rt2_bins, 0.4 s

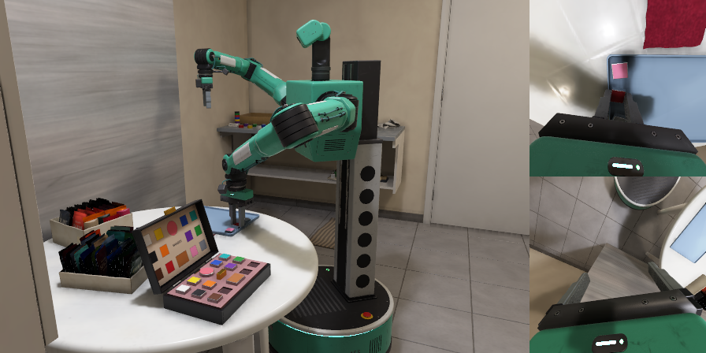R 468 -339 1107, 0 0 -100, 0 100 0, 110. L 442 233 747, 0 0 -100, 65 -76 0, 25. Base. Camera 666 1563 1258, -23 -94 -25, -97 24 -1

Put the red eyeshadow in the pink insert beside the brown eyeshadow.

0 128 128 128 128 128 128 0 129 146 147 128 129 128 208 128 128 128
